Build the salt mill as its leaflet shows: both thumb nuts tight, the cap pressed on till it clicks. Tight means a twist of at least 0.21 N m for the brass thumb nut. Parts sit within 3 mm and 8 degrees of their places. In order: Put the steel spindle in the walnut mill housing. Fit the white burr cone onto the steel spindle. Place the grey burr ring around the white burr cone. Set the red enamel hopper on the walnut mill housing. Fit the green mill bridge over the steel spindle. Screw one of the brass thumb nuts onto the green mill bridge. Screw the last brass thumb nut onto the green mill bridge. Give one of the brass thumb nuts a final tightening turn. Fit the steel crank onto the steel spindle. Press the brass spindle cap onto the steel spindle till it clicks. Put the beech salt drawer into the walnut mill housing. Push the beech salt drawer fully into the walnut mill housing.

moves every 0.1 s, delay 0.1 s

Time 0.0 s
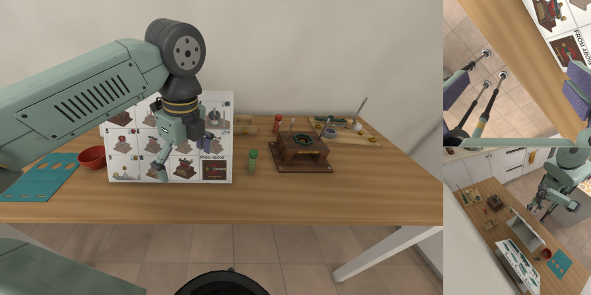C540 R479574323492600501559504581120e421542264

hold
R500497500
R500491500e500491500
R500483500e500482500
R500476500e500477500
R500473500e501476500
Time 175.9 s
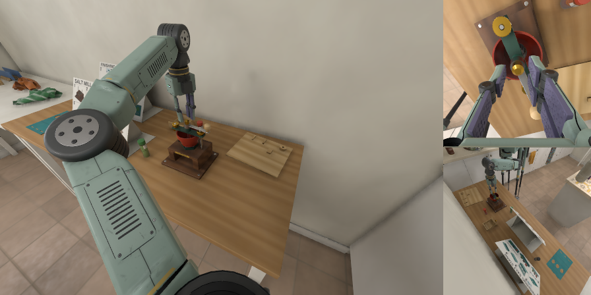C540 R467577391499600500576501565031e445547309

R499476507506506502540
R498483509509508503540e498496495
R498489510512510505540
R498493510513511505540
R498494511513511505540
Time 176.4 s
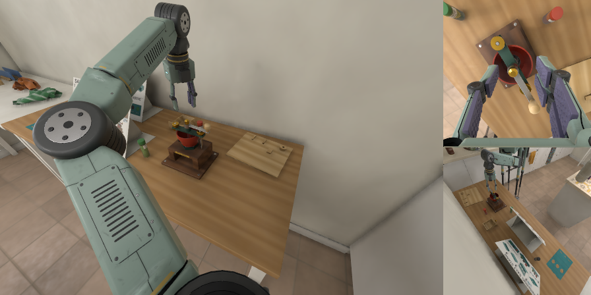C540 R467568396493598519586496551060e443544306

R498495512512510504540
R498496510510509504540
R499497508508508503536
R499498505506505502500
R500499503504503501500
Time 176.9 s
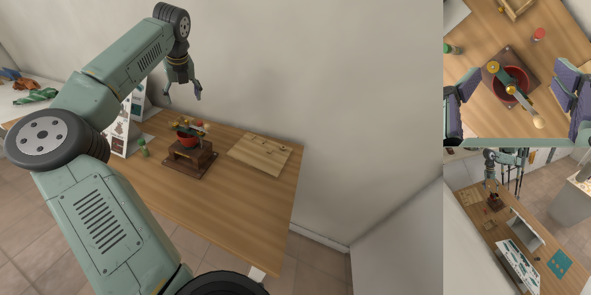C540 R466566401492593536593494537104e439544302

hold
hold
hold
B501502499
B505507498
B511515496
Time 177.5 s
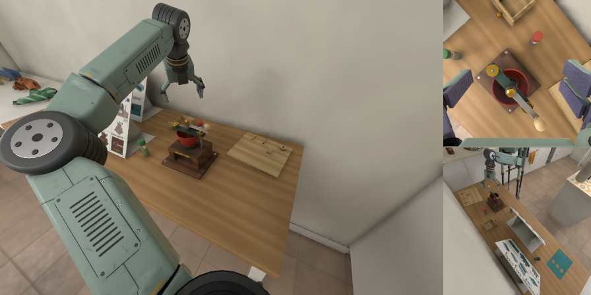C540 R466566401492592538593494535114e438545302

B517523494
B522529492
B526534491
B527537490
B528538489
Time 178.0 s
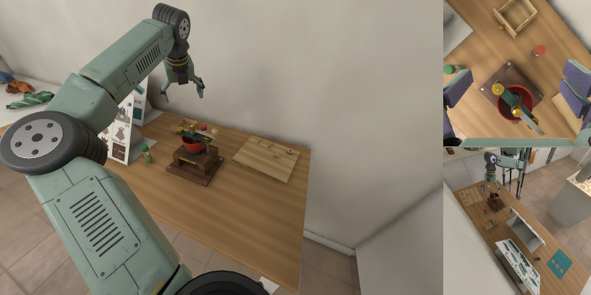C540 R466566401492592538593494535114e437545303

B528538489
B526535491
B523531492
B519525493
B514518495
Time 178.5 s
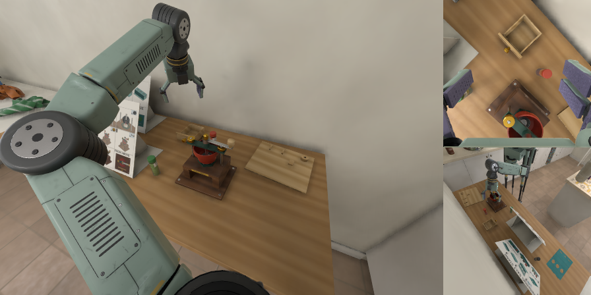C540 R466566401492592538593494535114e437545302

B508510497
hold
hold
hold
hold
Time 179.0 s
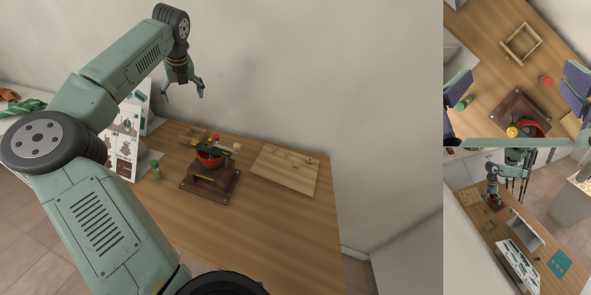C540 R466566401492592538593494535114e438545301

hold
R500507504500504500500
R499514509499509501500
R498521513499514501500
R499524515499516501500
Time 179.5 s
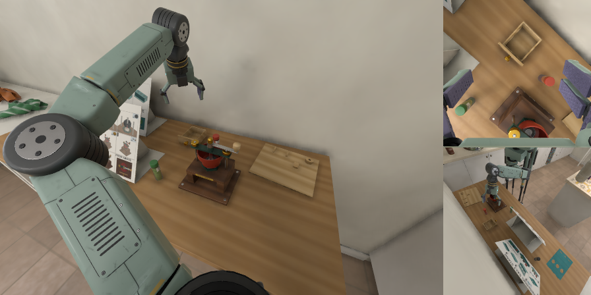C540 R466570404494592538596495527114e438548303

R499526516499517501500
R498527518500518502500
R498527517500518502500
R498527517499519501500
R498527517499518501500
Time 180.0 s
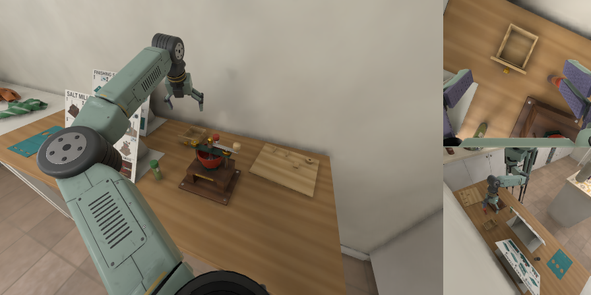C540 R465584413505593536600498493114e439558309

R498528516500517502500
R499530514500517502500
R498532513500515501500
R499533510500511501500
R499530508500508501500
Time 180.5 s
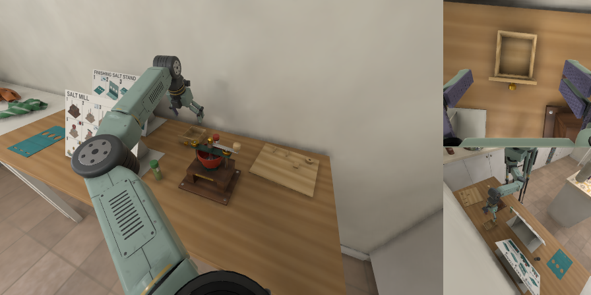C540 R464601421513594532593499464114e442568315

R499522505
R499516502500501500500
R500508500
hold
hold
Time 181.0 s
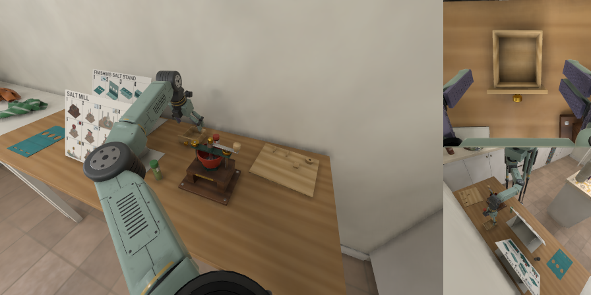C540 R464610422514594531591500459114e442571316

hold
R500509500
R500520500
R500528500
R500530500
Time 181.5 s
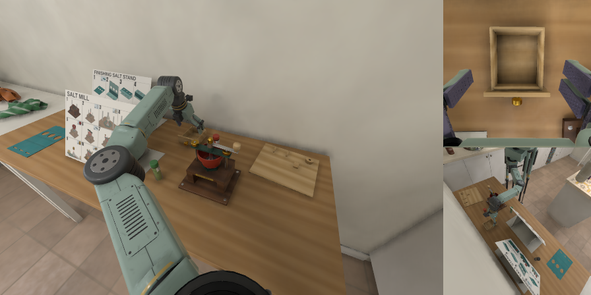C540 R464617422514594531591500459114e441575315

R500528500
R500521500
R500513500
R500506500
R500502500
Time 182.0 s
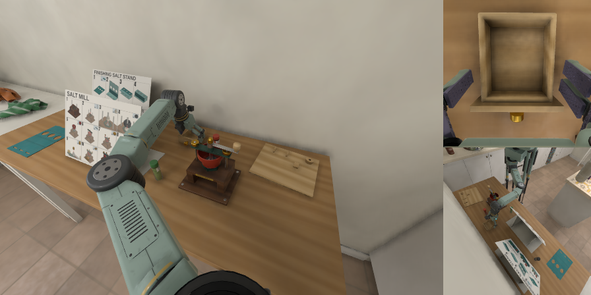C540 R464627422514594531591500459114e440580315

hold
R500500500500500500460
R500500500500500500460
R500500500500500500460
R500500500500500500460
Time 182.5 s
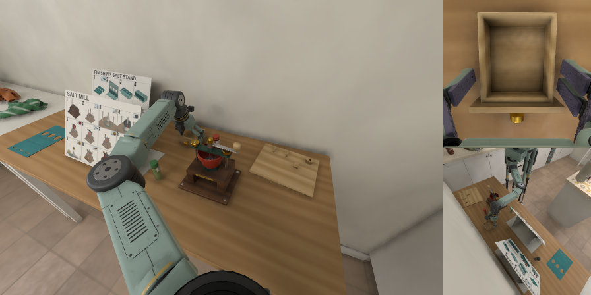C540 R464627422514594531591500459101e440580315

R500500500500500500460
R500500500500500500460
R500500500500500500490
R500500500500500500490
R500500500500500500490
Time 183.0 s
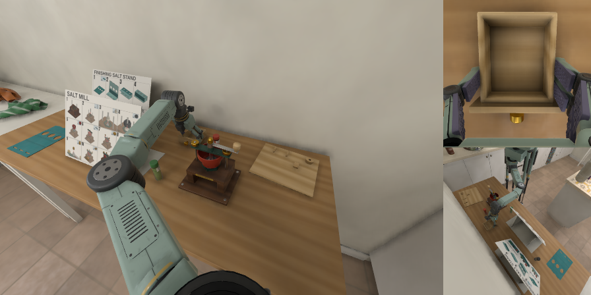C540 R464627422514594531591500459090e440580315

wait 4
R500494500
R500486500
R500475500
R501467499
R503460496
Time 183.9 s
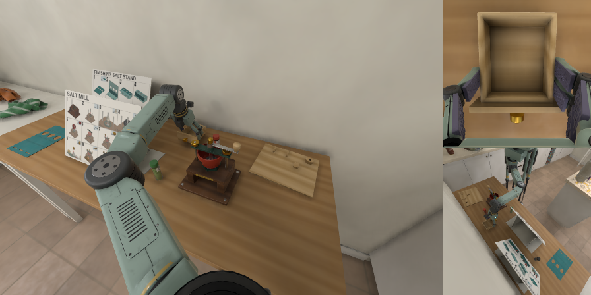C540 R464618422514594531591500459090e441575315

R507457493500501500500
R512458488
R518462483500502501500
R522466478500503501500
R526467474500503500500
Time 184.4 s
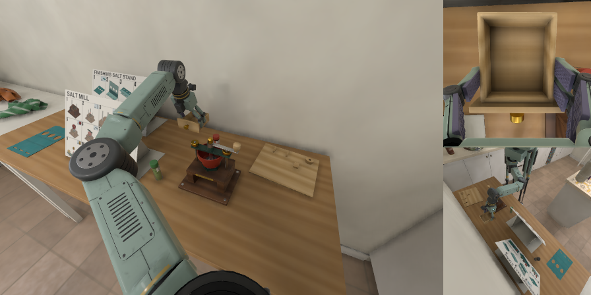C540 R472596415514594532590501456090e439564312

R527469472499503499500e494489490
R527471472499503499500
R527471473500503500500
R527470473500503500500
R528470473499503500500
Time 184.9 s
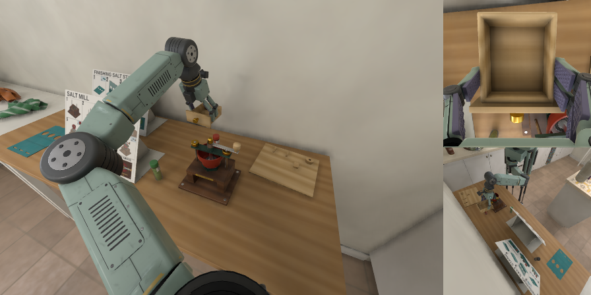C540 R486580400516594531588501452090e437557307

R528470473499503500500
R524474476500503500500
R521476479500503500500
R515483485
R509491491
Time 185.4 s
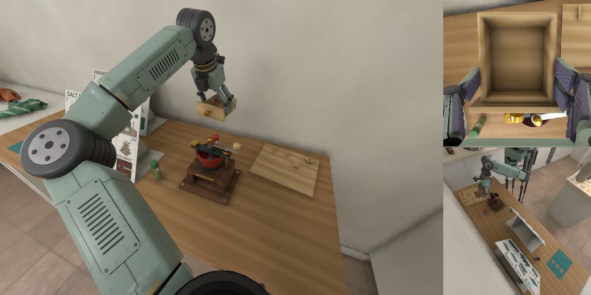C540 R498567388516594530585502448090e439549304

R504496496
hold
hold
hold
B496500504
B486501517
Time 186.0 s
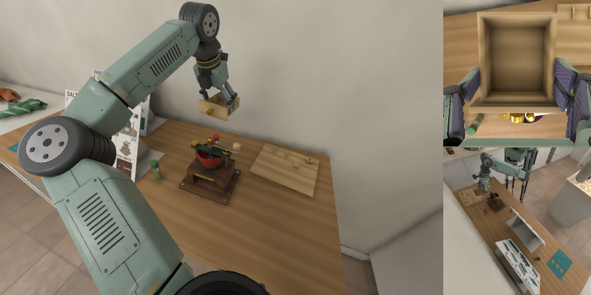C540 R499566386517594530585502448090e439548304

B473501535
R498497497501501499500 B462502550
R499497498 B456502558
B455502558
B460501551
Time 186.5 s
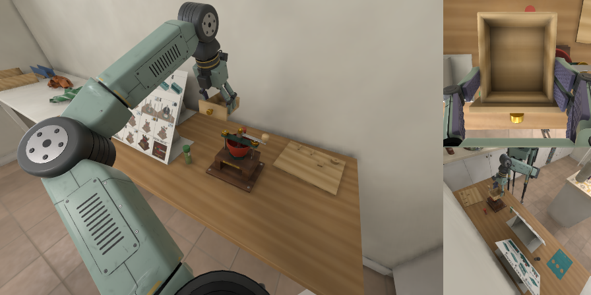C540 R499565386518594530585501447090e439549304

B470501539
R501501501 B484501522
hold
hold
hold
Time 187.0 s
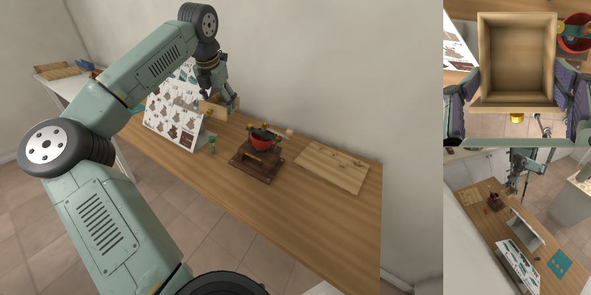C540 R499566386517594530585501447090e438549304

hold
hold
hold
hold
hold
R504507491500501500500
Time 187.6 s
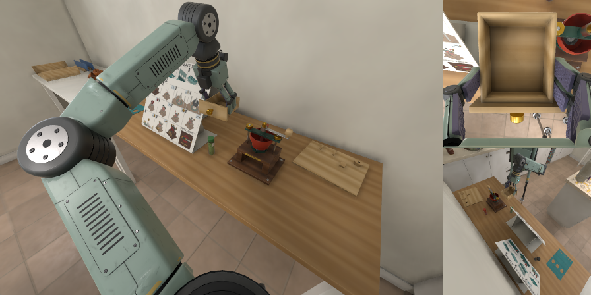C540 R499566386517594530585501447090e439548304

R509516482
R513522474500502499500
R516526468499503499500
R517529465499504499500
R518531464499504499500
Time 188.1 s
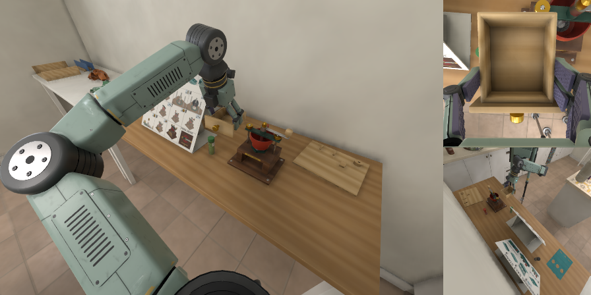C540 R506578372519594530582501443090e431554299

R518531465499503499500
R517533467499503499500
R516535471499503499500
R514537477499503500500
R511537486
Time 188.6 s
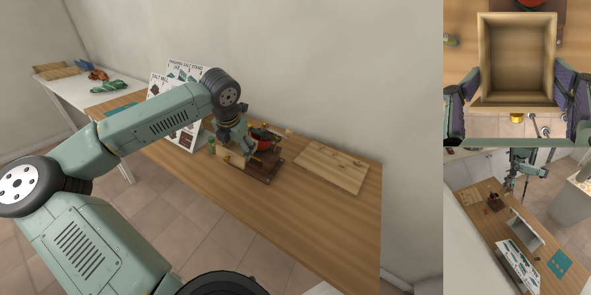C540 R515597356521594528579500439090e426562295

R509538493
R507538499500501499500
R505536502
R504532503e500520505
R503528504e500516504
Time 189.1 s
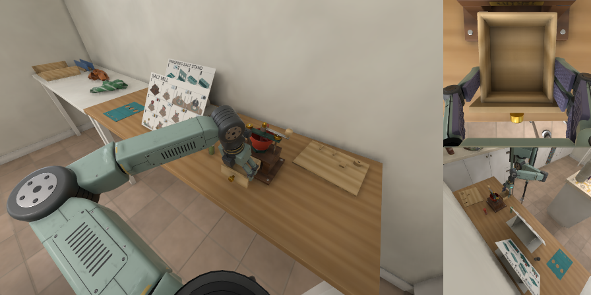C540 R519617355522594527579500438090e425572297

R502520503e501510503
R501511501
R500505500
hold
hold
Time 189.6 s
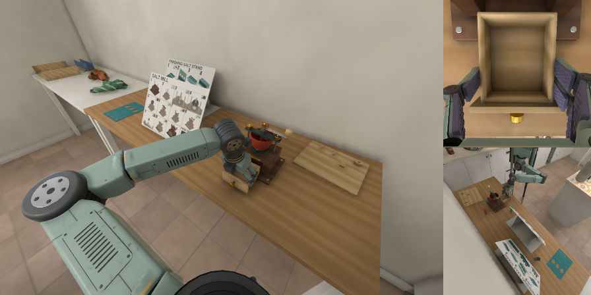C540 R519623356522594527579499438090e426575298

hold
hold
hold
R499499501
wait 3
R502500502500499500500
R505500504
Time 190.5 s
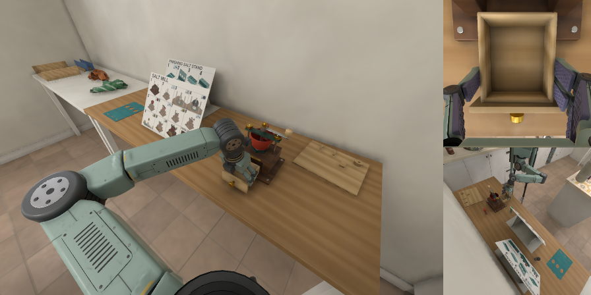C540 R519623356522594528579499439090e426575298

R507500507499500501500
R509500510499500501500
R510500512
R511500514
R511500514
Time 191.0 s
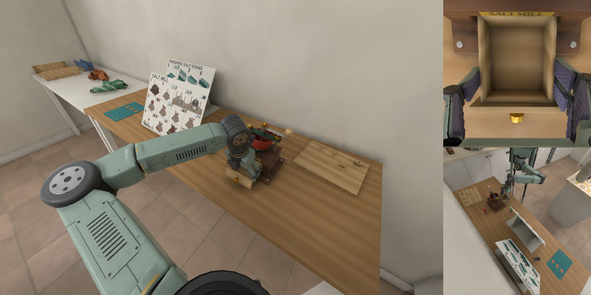C540 R524623362521594526579499439090e431574305

R510501513
R508501511
R506501508
R504500505
R502500503
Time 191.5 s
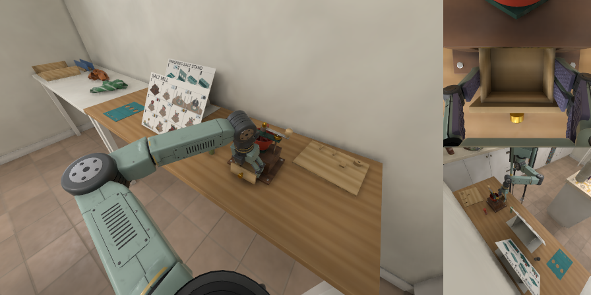C540 R528624367521594527579500439090e435574309

hold
hold
hold
R500500500500500500514
hold
hold
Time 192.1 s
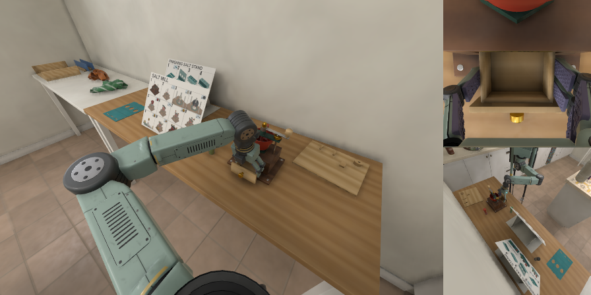C540 R528624367521594527579500439095e435574310

hold
hold
hold
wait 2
R500492500
R500483499500500500460
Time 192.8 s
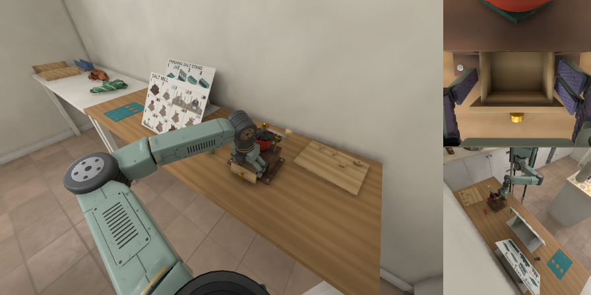C540 R528622367521594527579500439104e435573309

R497478497500500500460
R493478494500500500460
R487481490501500499460
R483486486502500499460
R480492482502500499460
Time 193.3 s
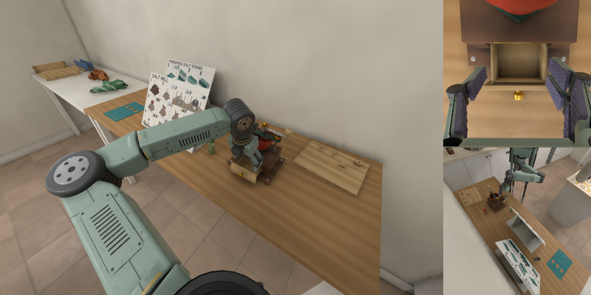C540 R523612363522593528579500439074e431569304

R479496480501500499460
R479498481501500498460
R478500482502500498500
R481505484
R485510487501500500500
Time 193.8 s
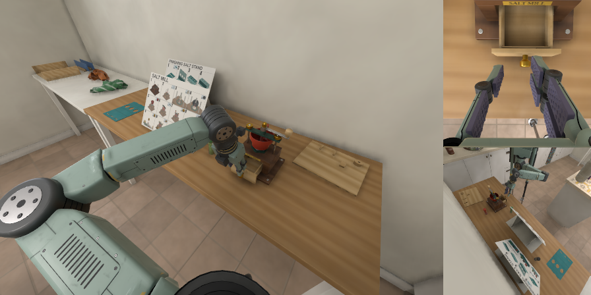C540 R512612353525592532579500439029e421573288

R490517491
R494522495
R497522498500500499500
R499519499
R500514499500500500500
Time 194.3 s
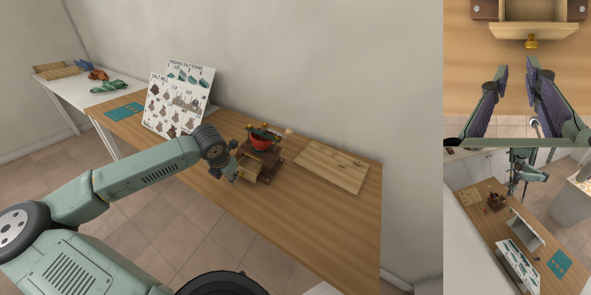C540 R509622350526591532579500439025e417580283

R500508500
R500504500
hold
hold
hold
R503500504
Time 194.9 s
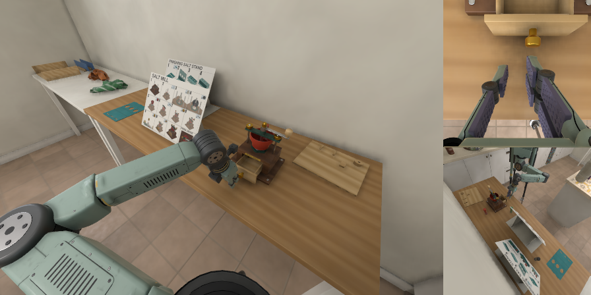C540 R509624350525591532579500439025e417580283

R505500507
R508500510e505503513
R509500512
R510500512
R510500513
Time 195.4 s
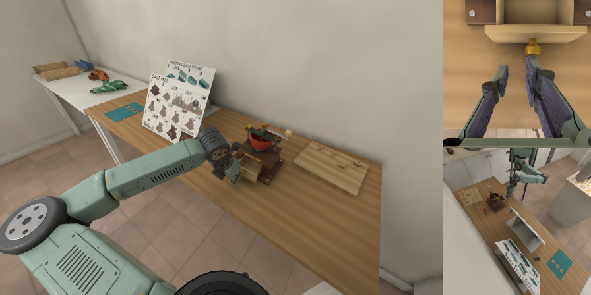C540 R512625355525591532579500439025e421581290

R510499514
R510500513
R509500511
R508500511
R507500509
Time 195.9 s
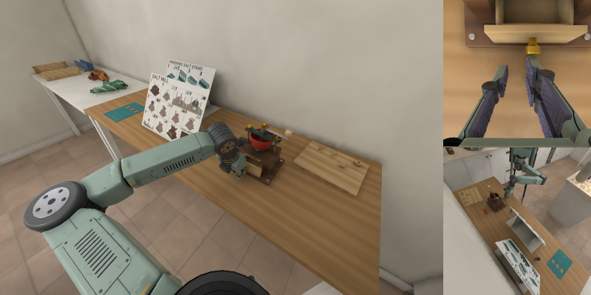C540 R518625362525591532579500439025e425580297

R506500507
R504500505
R503500504
R502500503
hold
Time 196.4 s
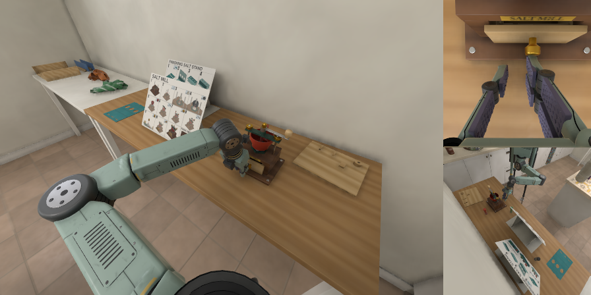C540 R520625365525591532579500439025e427580300

hold
R497499496
R492497491500500500540
R488490486500500500540
R487481483500500500540
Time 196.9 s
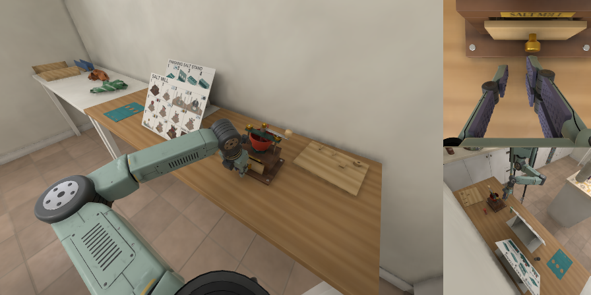C540 R518624362525591532579500439028e425579296

R488470484500500500540
R489461486500500500540
R491453487500500500534
R492449489
R493452491
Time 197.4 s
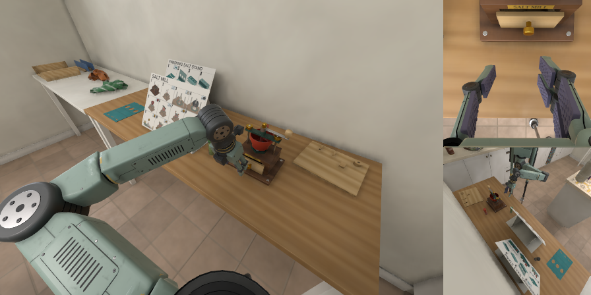C540 R512604354525591533579500439069e421569289

R495460493
R497470495
R498482497
R499492499
hold
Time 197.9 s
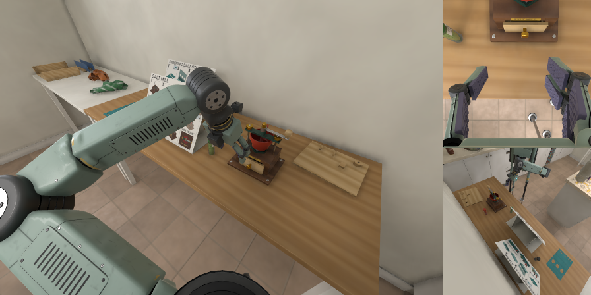C540 R510588351525591533579500439080e422563287

hold
R500500500
hold
hold
hold
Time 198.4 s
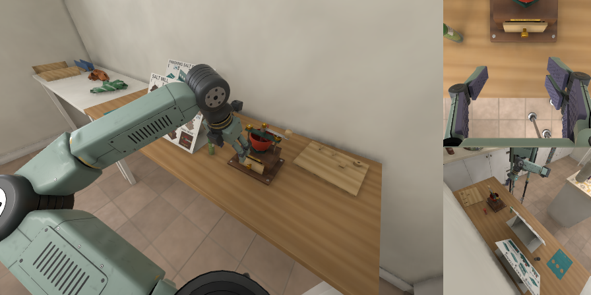C540 R510587351525591533579500439080e422563287

hold
hold
hold
hold
hold
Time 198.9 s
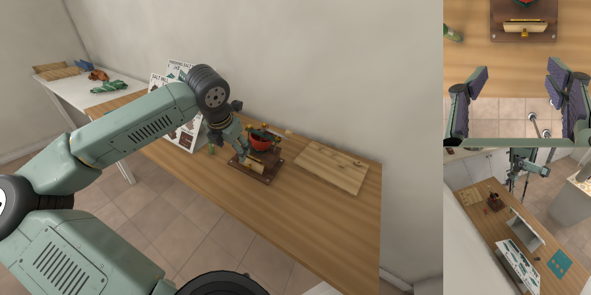C540 R510587351525591533579500439080e422563287

done
